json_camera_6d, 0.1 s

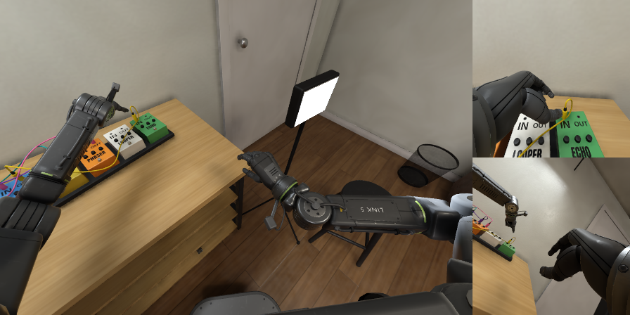R 18 18 503, -54 -11 84, -37 -86 -34, 15, tips 13 20 104, 13 59 106, 5 37 62, -8 34 56, -18 33 50. L -417 -180 676, 21 -4 98, 90 40 -18, 15, tips 12 -20 104, 13 -59 105, 6 -36 62, -9 -34 53, -18 -33 49. Base. Head -6 49. Camera 556, 0 -66 -76
{"right": {"position": [0.018, 0.018, 0.503], "rotation": [-0.760, 0.491, -0.426, -0.366, -0.865, -0.344], "gripper": 0.015, "thumb": [0.013, 0.020, 0.104], "index": [0.013, 0.059, 0.106], "middle": [0.005, 0.037, 0.062], "ring": [-0.008, 0.034, 0.056], "little": [-0.018, 0.033, 0.050]}, "left": {"position": [-0.417, -0.180, 0.676], "rotation": [0.382, -0.917, -0.115, 0.900, 0.397, -0.180], "gripper": 0.015, "thumb": [0.012, -0.020, 0.104], "index": [0.013, -0.059, 0.105], "middle": [0.006, -0.036, 0.062], "ring": [-0.009, -0.034, 0.053], "little": [-0.018, -0.033, 0.049]}, "base": [0.000, 0.000, 0.000], "head": [-0.112, 0.855]}

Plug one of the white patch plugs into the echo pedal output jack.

{"right": {"position": [0.019, 0.018, 0.505], "rotation": [-0.761, 0.490, -0.426, -0.365, -0.865, -0.343], "gripper": 0.015, "thumb": [0.013, 0.020, 0.104], "index": [0.013, 0.059, 0.106], "middle": [0.005, 0.036, 0.062], "ring": [-0.008, 0.034, 0.056], "little": [-0.018, 0.033, 0.050]}, "left": {"position": [-0.394, -0.172, 0.641], "rotation": [0.560, -0.820, -0.122, 0.811, 0.572, -0.122], "gripper": 0.015, "thumb": [0.013, -0.020, 0.104], "index": [0.013, -0.059, 0.105], "middle": [0.005, -0.036, 0.062], "ring": [-0.009, -0.034, 0.054], "little": [-0.018, -0.033, 0.049]}, "base": [0.000, 0.000, 0.000], "head": [-0.114, 0.854]}
